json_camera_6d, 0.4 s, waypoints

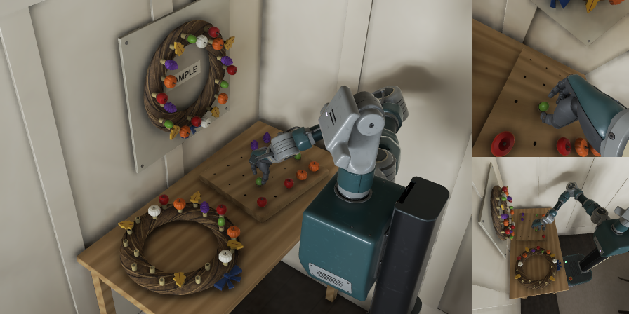R 78 63 1918, -2 77 64, -51 -56 65, 23, tips 15 21 125, 15 73 125, 6 43 74, -10 40 66, -22 39 60. Base. Camera 1317, 0 -78 -62
{"arm": {"position": [0.078, 0.063, 1.918], "rotation": [-0.861, 0.309, -0.403, -0.508, -0.561, 0.654], "gripper": 0.023, "thumb": [0.015, 0.021, 0.125], "index": [0.015, 0.073, 0.125], "middle": [0.006, 0.043, 0.074], "ring": [-0.010, 0.040, 0.066], "little": [-0.022, 0.039, 0.060]}, "base": [0.000, 0.000, 0.000]}

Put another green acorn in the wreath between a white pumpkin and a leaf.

{"arm": {"position": [0.078, 0.076, 1.927], "rotation": [-0.861, 0.299, -0.411, -0.507, -0.558, 0.656], "gripper": 0.023, "thumb": [0.015, 0.020, 0.125], "index": [0.015, 0.074, 0.125], "middle": [0.006, 0.043, 0.075], "ring": [-0.010, 0.040, 0.066], "little": [-0.021, 0.039, 0.059]}, "base": [0.000, 0.000, 0.000]}
